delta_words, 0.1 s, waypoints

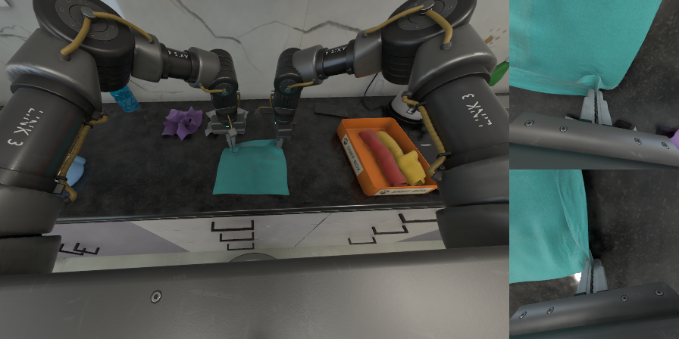R 97 500 461, 1 100 0, -5 0 100, 2. L -89 497 459, 1 100 0, -100 1 -5, 2. Base. Head -3 56. Camera 521, 0 83 56, 100 0 0

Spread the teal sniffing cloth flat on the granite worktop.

R right 1 up 1 tipaway 0 open 12 L left 3 away 1 tipaway 0 open 14 B500500499 E499500
